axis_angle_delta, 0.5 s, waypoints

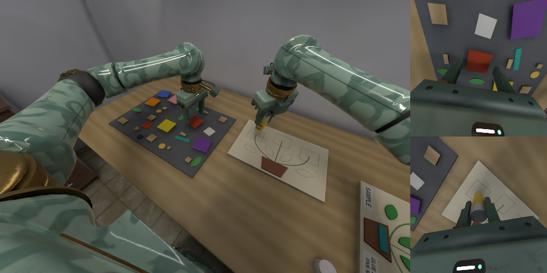R 614 58 91, 13 6 -99, 77 -64 6, 29. L 549 302 48, 1 -1 -100, -98 18 -1, 68. Base. Head 32 49. Camera 206 41 413, 56 34 -75, 52 -85 0

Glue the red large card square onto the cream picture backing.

right position: 0.0 0.0 -0.3; gripper: 1.9
left position: 0.0 0.0 -0.9
base: 0.0 0.0 0.0
